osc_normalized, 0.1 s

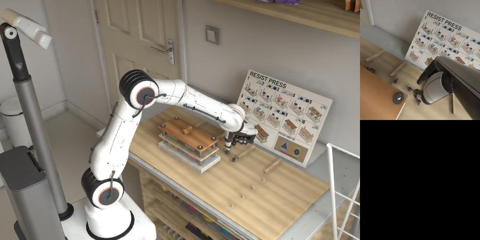R 676 56 71, -7 25 -97, 97 25 -1, 7, tips 21 46 177, 23 87 179, 8 62 106, -14 57 94, -30 55 85. Base. Camera -289 -1033 1185, 45 69 -56, 82 -58 -5

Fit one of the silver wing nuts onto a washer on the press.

[0.002, -0.002, -0.023, 0.000, 0.000, 0.000, 0.90, 0.000, 0.000, 0.000, 0.000, 0.000, 0.000, 0.000, 0.000, 0.000, 0.000, 0.000, 0.000, 0.000, 0.000, 0.000, 0.000, 0.000, 0.000]
